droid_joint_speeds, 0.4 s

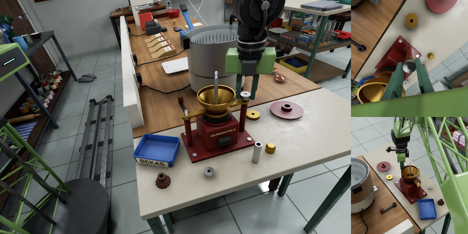R joints 2 59 91 0 31 108, 949 -25 142, 0 0 -100, 94 -34 0, 27. Torso joints 875. Base. Camera 788 -480 461, -8 78 -62, 99 0 -13

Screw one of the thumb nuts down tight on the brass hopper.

[0.00, 0.00, 0.00, -0.01, 0.01, 1.56, 0.80, 0.000, 0.000, 0.000, 0.000]
